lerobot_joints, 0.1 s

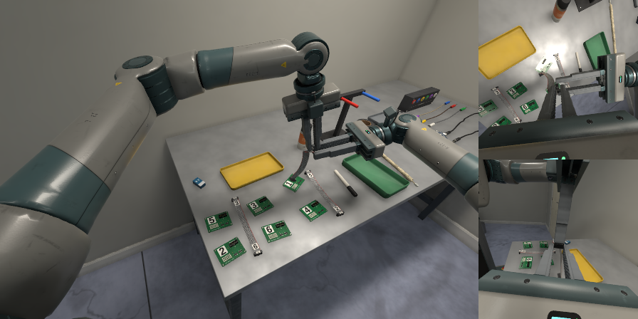R joints 73 28 -73 56 -32 86 -90, 677 -62 1052, -36 90 -25, 93 37 0, 24. L joints 95 15 -84 85 -87 82 -89, 670 -47 1082, 12 -25 -96, 35 -90 28, 12. Torso joints 728. Camera 138 23 1460, 72 21 -66, 28 -96 0
{"right_j1.pos": 72.9, "right_j2.pos": 27.9, "right_j3.pos": -72.6, "right_j4.pos": 55.9, "right_j5.pos": -31.9, "right_j6.pos": 85.9, "right_j7.pos": -90.3, "right_grip.pos": 19, "left_j1.pos": 95.3, "left_j2.pos": 15.3, "left_j3.pos": -84.1, "left_j4.pos": 84.9, "left_j5.pos": -87.1, "left_j6.pos": 81.5, "left_j7.pos": -88.6, "left_grip.pos": 10, "t1.pos": 727.6}

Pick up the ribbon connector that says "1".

{"right_j1.pos": 72.8, "right_j2.pos": 27.8, "right_j3.pos": -72.6, "right_j4.pos": 55.9, "right_j5.pos": -31.7, "right_j6.pos": 86.0, "right_j7.pos": -90.3, "right_grip.pos": 0, "left_j1.pos": 94.9, "left_j2.pos": 15.5, "left_j3.pos": -84.2, "left_j4.pos": 85.1, "left_j5.pos": -87.6, "left_j6.pos": 81.0, "left_j7.pos": -88.5, "left_grip.pos": 10, "t1.pos": 727.6}
